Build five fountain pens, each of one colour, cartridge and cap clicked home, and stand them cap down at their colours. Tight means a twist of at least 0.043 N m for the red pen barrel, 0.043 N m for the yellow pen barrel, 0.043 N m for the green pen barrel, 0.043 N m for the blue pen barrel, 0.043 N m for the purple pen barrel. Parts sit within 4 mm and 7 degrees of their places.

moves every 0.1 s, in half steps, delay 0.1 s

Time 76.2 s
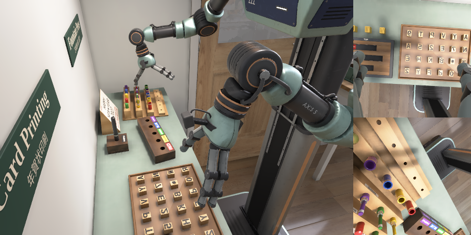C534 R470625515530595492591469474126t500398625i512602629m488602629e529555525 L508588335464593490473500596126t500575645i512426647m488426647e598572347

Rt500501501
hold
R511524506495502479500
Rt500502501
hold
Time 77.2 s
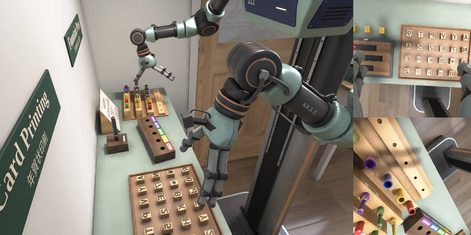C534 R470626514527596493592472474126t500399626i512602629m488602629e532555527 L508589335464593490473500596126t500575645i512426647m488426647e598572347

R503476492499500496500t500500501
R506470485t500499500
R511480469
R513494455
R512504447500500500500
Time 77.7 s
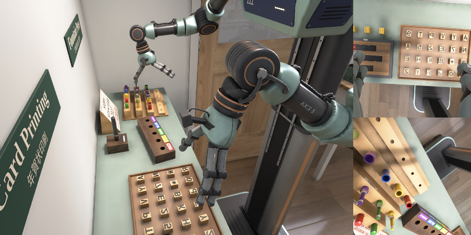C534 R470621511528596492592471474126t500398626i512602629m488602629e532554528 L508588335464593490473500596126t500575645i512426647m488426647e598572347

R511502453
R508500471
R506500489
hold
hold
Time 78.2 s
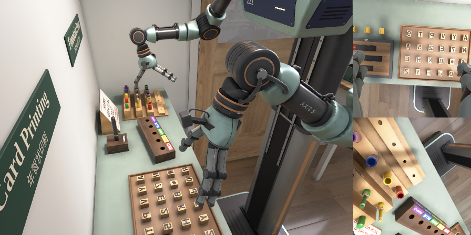C534 R472622502528596493592471474126t500398626i512602629m488602629e533559523 L508588335464593490473500596126t500575645i512426647m488426647e598572347

hold
hold
R502506500
R502516500
R504520501498498498500
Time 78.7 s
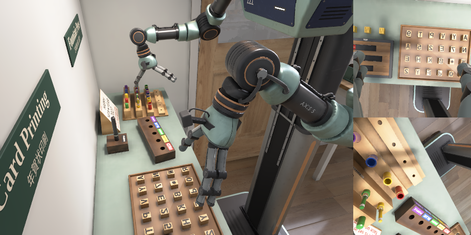C534 R472623502529596492592470474126t500398626i512602629m488602629e533559523 L508588335464593490473500596126t500575645i512426647m488426647e598572347

R504516501497498493500
R506514501497500491500
R510518503498502488500
R512524504498502484500
R511526506497500481500
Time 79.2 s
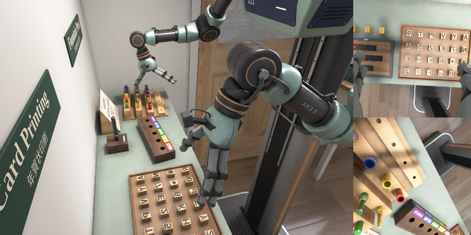C534 R472625502530595492592469475126t500397625i512602629m488602629e532560520 L508588335464593490473500596126t500575645i512426647m488426647e598572347

hold
hold
hold
R511524506t500502501
R511522506
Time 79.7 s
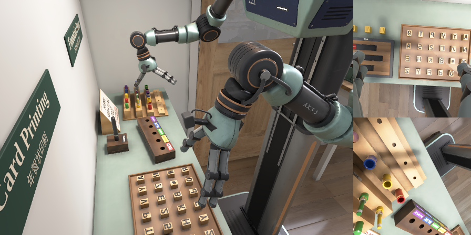C534 R472626502529595492592470475126t500397625i512602629m488602629e532560520 L508588335464593490473500596126t500575645i512426647m488426647e598572347

R507514505498502486500
R504504503499502492500t500501501
R502496502499500496500
R500488500498500498500
R503478494
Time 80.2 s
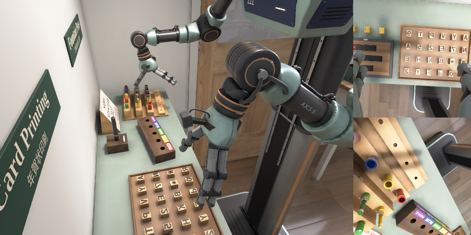C534 R472625503527596493592472475126t500398626i512602629m488602629e534560522 L508588335464593490473500596126t500575645i512426647m488426647e598572347

R506472487
R509480469t500499500
R513492453t500499499
R512500447
R511502455
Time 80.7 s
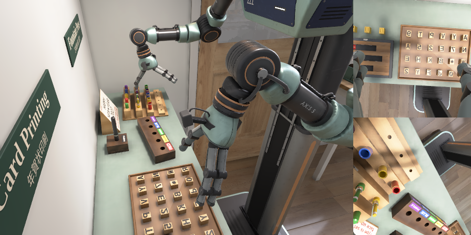C534 R473621497528596492592471475126t500398626i512602629m488602629e534561520 L508588335464593490473500596126t500575645i512426647m488426647e598572347

R508502471
R506500489
hold
hold
hold
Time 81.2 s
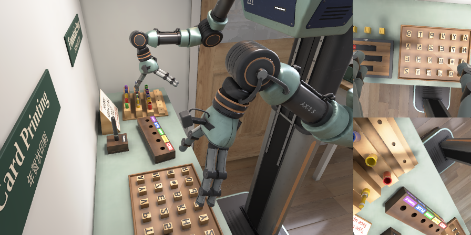C534 R475622490529595492592470475126t500399626i512602629m488602629e535564515 L508588335464593490473500596126t500575645i512426647m488426647e598572347

hold
R502508500
R502518500
R504520501498500498500
R504514503499500494500
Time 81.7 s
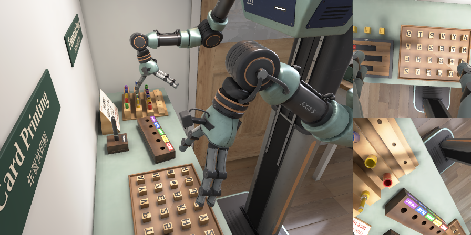C534 R475624491529595492592470475126t500399626i512602629m488602629e535564514 L508588335464593490473500596126t500575645i512426647m488426647e598572347

R506514503499500492500
R510520503498500488500
R512524504496500485500
R512526504495502481500
R511528506
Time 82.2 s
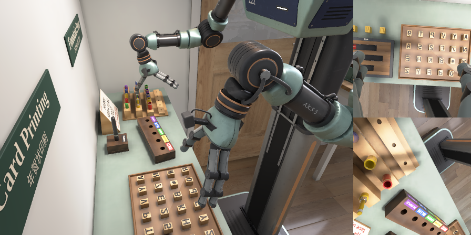C534 R475625491530595492592469475126t500398625i512602629m488602629e534564513 L508588335464593490473500596126t500575645i512426647m488426647e598572347

hold
hold
hold
R506514503498500486500
R504504503499500492500
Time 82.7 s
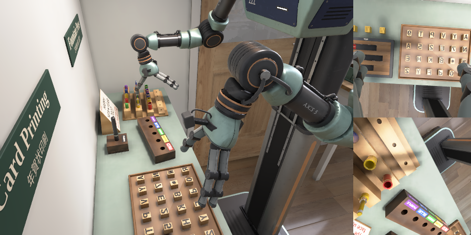C534 R475626491528596492592470475126t500398625i512602629m488602629e535564513 L508588335464593490473500596126t500575645i512426647m488426647e598572347

R500496500499500496500
R500488498498500498500
R503478494t500499500
R506470489t500499500
R510480471
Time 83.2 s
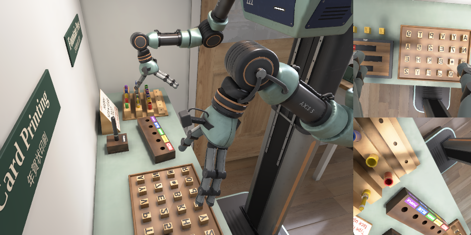C534 R475623490527596492592472475126t500398625i512602629m488602629e536564514 L507588335464593490473500596126t500575645i512426647m488426647e598572347

R513494453
R512502447
R509502453
R506500473
R506500489
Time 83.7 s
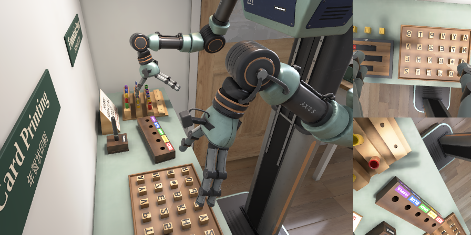C534 R477622479528596492592471475126t500397626i512602629m488602629e537568507 L508588335464593490473500596126t500575645i512426647m488426647e598572347

hold
hold
hold
hold
R500508500
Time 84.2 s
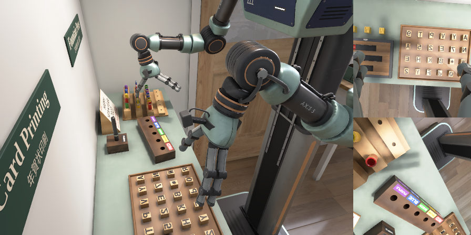C534 R477622479528596492592471475126t500397626i512602629m488602629e537569505 L508588335464593490473500596126t500575645i512426647m488426647e598572347

R502516500
R504518501501500496500
R504516503499500494500
R506514503498500490500t500501500
R510518503498500488500
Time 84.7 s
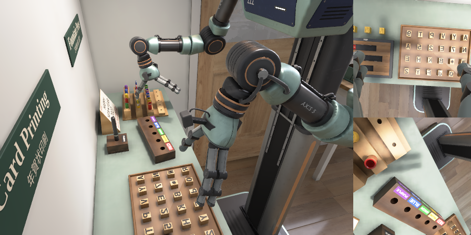C534 R477625479530595492592469475126t500397625i512602629m488602629e536569504 L508588335464593490473500596126t500575645i512426647m488426647e598572347

R512524504498500484500t500502501
R511528506497502481500
hold
hold
R511526506495500479500
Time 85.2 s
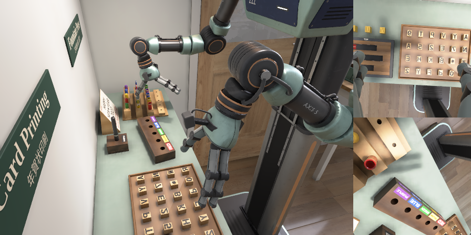C534 R477625479529595492592470474126t500398625i512602629m488602629e536569504 L508588335464593490473500596126t500575645i512426647m488426647e598572347

hold
hold
R514530504494500475500
R516534504494500471500
hold
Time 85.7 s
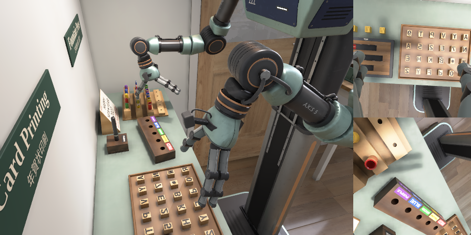C534 R477626479529595492592470474126t500398625i512602629m488602629e536569504 L508588335464593490473500596126t500575645i512426647m488426647e598572347

Rt500501501
hold
hold
hold
R512518504495500481500
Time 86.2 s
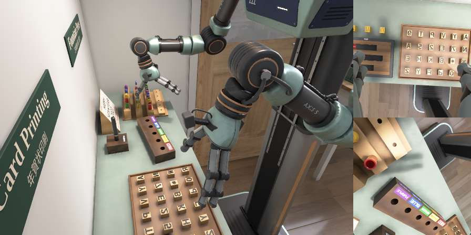C534 R477626479529595492592470475126t500398625i512602629m488602629e536569504 L509588335464593490473500596126t500575645i512426647m488426647e598572347

R508506503498500490500
R499496504499500494500
R498486502499500496500
R500470498t500501501
R504458499
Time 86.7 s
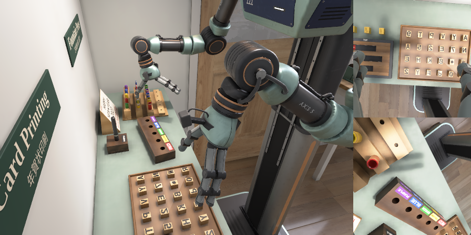C534 R477624479527596493593472475126t500399626i512602629m488602629e538569505 L507588335465593490473500596126t500575645i512426647m488426647e598572347

R504468501t500499500
hold
R502498500500500500500
hold
hold
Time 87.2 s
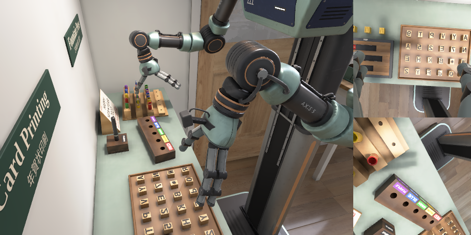C534 R477619479528596492592471475126t500398626i512602629m488602629e536568506 L508588335464593490473500596126t500575645i512426647m488426647e598572347

Rt500505503i500495503m500495502
Rt500512510i500487509m500487508
R502500500t500512510i500487509
Rt500512510i500488508m500488508
Rt500513509i500492505m500490507
Rt500514509i500487508m500486509
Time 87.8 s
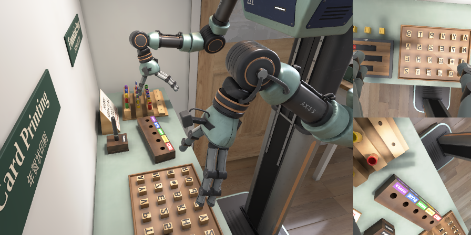C534 R477619479529596492592470475126t500410636i512588638m488589637e536568506 L508588335464593490473500596126t500575645i512426647m488426647e598572347

Rt500513506i500486507m500487507
Rt500511503i500487505m500486504
Rt500508501i500488502m500487502
Rt500503501i500488501m500488501
Rt500501500i500488500m500488500
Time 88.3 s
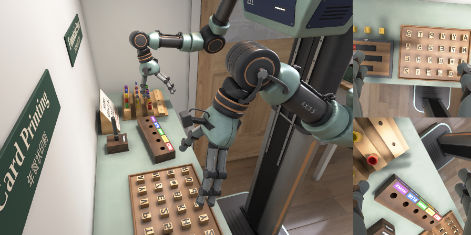C534 R477619479528596492592471475123t500429645i512570647m488569646e536568506 L508588335464593490473500596126t500575645i512426647m488426647e598572347

R498498502t500503500i500489500m500488500
R483500508502500502500t500510500i500489500m500489500
R463504515501498506500t500511500i500488500m500488500
R448506521501498508500t500510500i500488500m500488500
R442506524503498509500t500509500i500488500m500488500
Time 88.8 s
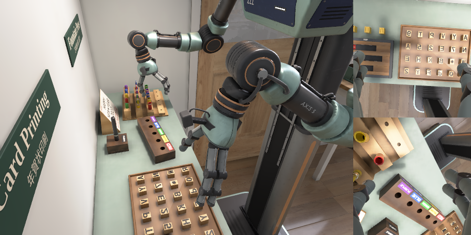C534 R473620480527596493593472475095t500439646i512551647m488551647e534568506 L508588335464593490473500596126t500575645i512426647m488426647e598572347

R442506524502496510500t500509500i500488500m500488500
R444506522502496510500t500509499i500488500m500488500
R444506524502498510500t500510499i500488500m500488500
R444504524502498510500t500510500i500488500m500488500
R444504524502498510500t500510500i500488500m500488500
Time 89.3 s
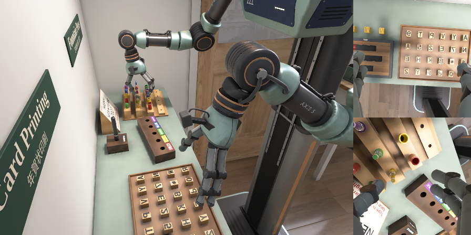C534 R458622486519598495595480477063t500453645i512533647m488532647e524565504 L508588335464593490473500596126t500575645i512426647m488426647e598572347

R444506522502498510500t500512500i500494500m500495500
R442506524502498510500t500512500i500494500m500495500
R444506522502496510500t500512500
R448504521503496509500t500512500m500497500
R459504516503498509500t500504499i500495499m500495499
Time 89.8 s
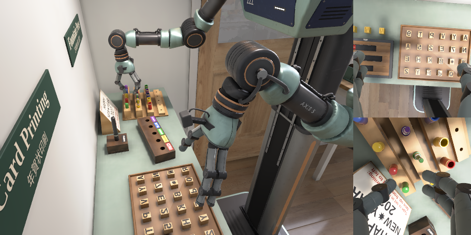C534 R442624493511599497597488479034t500470646i512521647m488521647e515561502 L508588335464593490473500596126t500575645i512426647m488426647e598572347

R474500510t500514495i500487496m500487496
Rt500503499i500498499m500498499
Rt500511497i500494498m500494498
R504498501t500497503i500507502m500507502
R502502500
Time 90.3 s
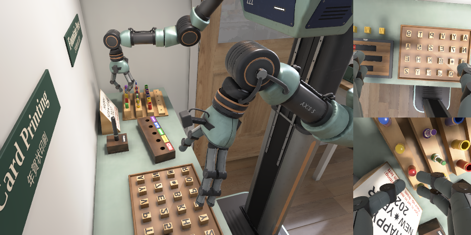C534 R436625495508600499598492480014t500483643i512514645m488514645e511559501 L508588335464593490473500596126t500575645i512426647m488426647e598572347

R502518500
R502536498
R504548499t500499500
R504544499
R504538499
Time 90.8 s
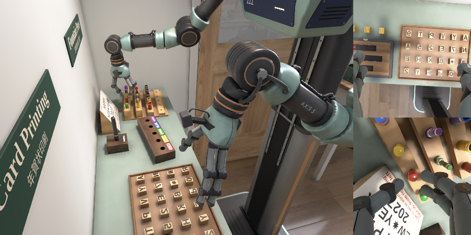C534 R436631495508600499598492480023t500479646i512520647m488519646e510559499 L508588335464593490473500596126t500575645i512426647m488426647e598572347

R502528500
R502516500
hold
hold
hold
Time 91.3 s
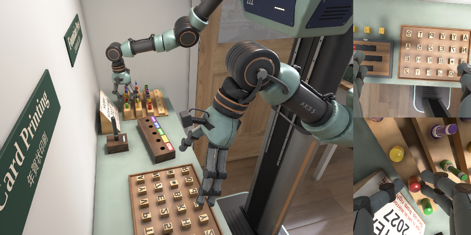C534 R436638495508600499598492480023t500479646i512520647m488520646e509559497 L508588335464593490473500596126t500575645i512426647m488426647e598572347

Rt500505500i500496500m500496500
Ri500495500m500495500
Rt500505500i500495500
Rt500505500i500495500m500495500
Rt500505500i500495500m500495500
